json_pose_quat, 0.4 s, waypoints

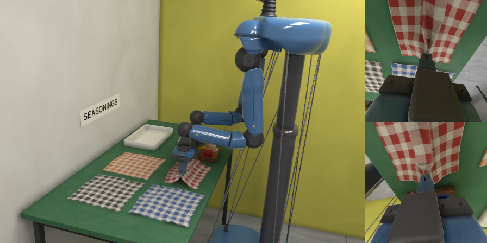R 332 65 863, 1 0 -100, 100 -2 1, 2. L 338 264 861, 2 0 -100, -100 2 -2, 3. Base. Camera -78 1690 1614, 27 -91 -31, -95 -30 4
{"right": {"position": [0.332, 0.065, 0.863], "rotation": [0.004, 0.715, 0.699, 0.003], "gripper": 0.002}, "left": {"position": [0.338, 0.264, 0.861], "rotation": [0.006, -0.699, 0.715, -0.007], "gripper": 0.003}, "base": [0.000, 0.000, 0.000]}

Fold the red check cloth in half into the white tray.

{"right": {"position": [0.360, 0.058, 0.921], "rotation": [0.043, 0.715, 0.697, 0.034], "gripper": 0.003}, "left": {"position": [0.366, 0.257, 0.918], "rotation": [0.038, -0.695, 0.717, -0.040], "gripper": 0.000}}
